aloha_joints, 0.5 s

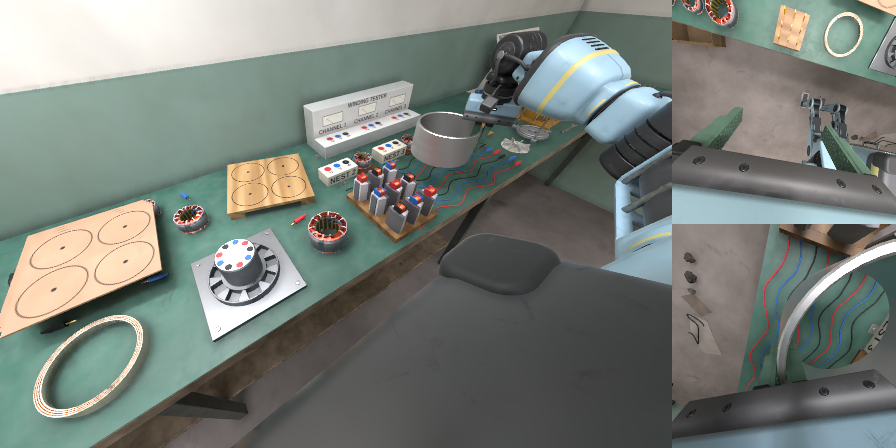R joints 126 81 -85 66 -94 100 -134, 435 -690 144, -1 -1 -100, 88 48 -1, 8. L joints 53 128 14 104 138 -114 21, 279 432 434, 0 0 -100, 0 -100 0, 110. Torso joints 362. Base. Head -36 48. Camera 194 -47 461, 54 -39 -74, -59 -81 0
[0.928, 2.228, 0.244, 1.807, 2.403, -1.987, 0.367, 1.00, 2.195, 1.416, -1.487, 1.147, -1.645, 1.744, -2.346, 0.07, 0.362, 0.000, 0.000, 0.000, -0.628, 0.838]

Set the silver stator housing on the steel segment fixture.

[0.931, 2.224, 0.243, 1.808, 2.401, -1.989, 0.367, 1.00, 2.291, 1.437, -1.542, 1.594, -1.538, 1.780, -2.033, 0.00, 0.362, 0.000, 0.000, 0.000, -0.628, 0.838]
